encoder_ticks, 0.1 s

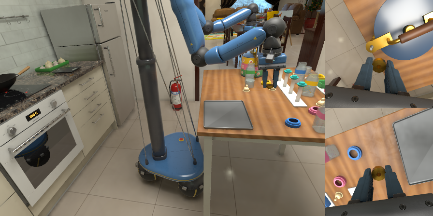R joints 37 12 107 0 -114 -105, 423 -477 182, 8 -6 -100, -92 38 -9, 27. L joints -1 36 76 -1 -110 129, 638 212 214, 3 2 -100, -78 -62 -4, 27. Torso joints 803. Base. Camera -29 -1204 519, -2 88 -48, 99 -4 -10
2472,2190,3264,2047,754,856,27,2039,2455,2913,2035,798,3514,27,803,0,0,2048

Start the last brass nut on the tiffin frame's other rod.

2442,2172,3317,2045,757,834,19,2038,2470,2885,2034,806,3615,19,803,0,0,2048
